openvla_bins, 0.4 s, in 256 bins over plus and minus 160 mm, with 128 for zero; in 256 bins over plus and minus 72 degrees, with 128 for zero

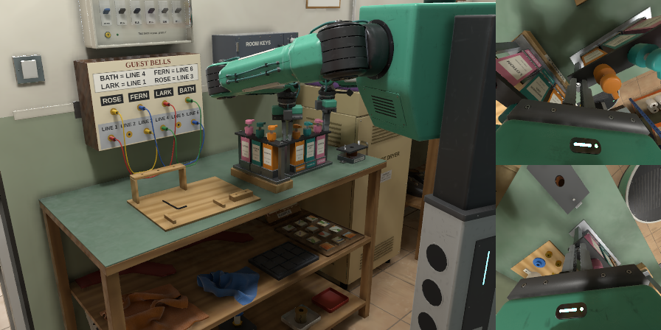R 318 -153 1787, 2 95 32, 15 32 -94, 8. L 148 -104 1650, 3 94 33, 100 -2 -2, 9. Base. Camera 594, -2 -95 -32

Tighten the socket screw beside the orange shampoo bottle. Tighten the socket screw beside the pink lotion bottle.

128 128 128 127 81 112 54 128 128 128 130 210 156 0 128 128 128
